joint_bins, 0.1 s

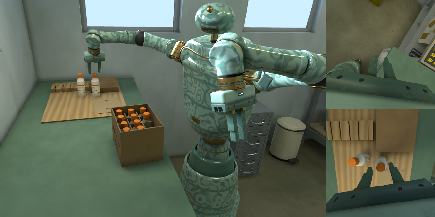R joints 129 77 -116 83 -137 116 -121, 466 -595 169, -1 -24 -97, -100 6 0, 46. L joints 156 65 -130 97 145 -138 164, 457 487 294, -1 35 -94, 100 0 -1, 16. Torso joints 261. Base. Camera 919 825 617, -51 -75 -43, -84 55 4

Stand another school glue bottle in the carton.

125 128 128 129 130 124 131 106 128 128 128 128 128 128 128 37 128 128 128 128
